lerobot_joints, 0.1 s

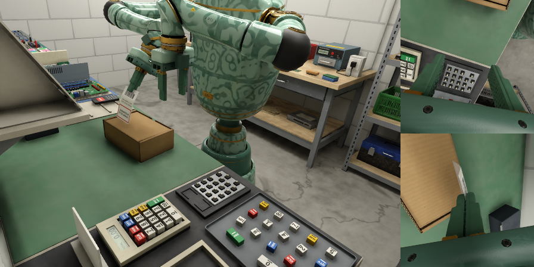R joints 98 20 -97 118 87 -106 40, 476 -25 194, 56 3 -83, 82 6 56, 0. L joints 95 41 -77 108 136 -126 28, 459 178 239, 0 0 -100, -99 -10 0, 60. Torso joints 323. Base. Camera 889 765 504, -60 -65 -47, -75 66 5
{"right_j1.pos": 98.3, "right_j2.pos": 19.9, "right_j3.pos": -96.7, "right_j4.pos": 118.0, "right_j5.pos": 87.0, "right_j6.pos": -106.3, "right_j7.pos": 40.2, "right_grip.pos": 0, "left_j1.pos": 94.7, "left_j2.pos": 41.2, "left_j3.pos": -77.0, "left_j4.pos": 108.4, "left_j5.pos": 135.8, "left_j6.pos": -126.4, "left_j7.pos": 27.7, "left_grip.pos": 55, "t1.pos": 322.5, "forward.pos": 0.0, "left.pos": 0.0, "turn_left.pos": 0.0}

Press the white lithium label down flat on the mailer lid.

{"right_j1.pos": 98.2, "right_j2.pos": 19.8, "right_j3.pos": -96.6, "right_j4.pos": 117.8, "right_j5.pos": 86.8, "right_j6.pos": -106.0, "right_j7.pos": 40.0, "right_grip.pos": 0, "left_j1.pos": 94.6, "left_j2.pos": 41.3, "left_j3.pos": -76.9, "left_j4.pos": 108.4, "left_j5.pos": 135.8, "left_j6.pos": -126.3, "left_j7.pos": 27.6, "left_grip.pos": 55, "t1.pos": 322.5, "forward.pos": 0.1, "left.pos": 0.0, "turn_left.pos": 0.0}
